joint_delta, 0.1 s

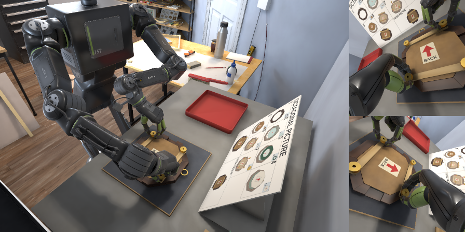R joints 66 18 -45 35 84 -89 -87, 599 -182 53, 0 0 -100, -8 100 0, 16, tips 15 32 125, 24 63 125, 6 62 125, -10 43 56, -22 42 51. L joints 59 0 -81 95 22 -113 105, 436 -63 54, 0 0 -100, -90 -43 0, 17, tips 15 -31 124, 23 -62 125, 6 -63 125, -10 -43 56, -22 -42 51. Torso joints 463. Base. Camera 876 -457 632, -50 59 -64, 75 67 4

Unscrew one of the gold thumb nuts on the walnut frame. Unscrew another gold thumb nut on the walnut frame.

R491510504526500506525487t500502499i499499500m500500500r500500501l500499501 L504501500503502507488486t500499500i500501500m500500500r500500500l500500500 B500500500
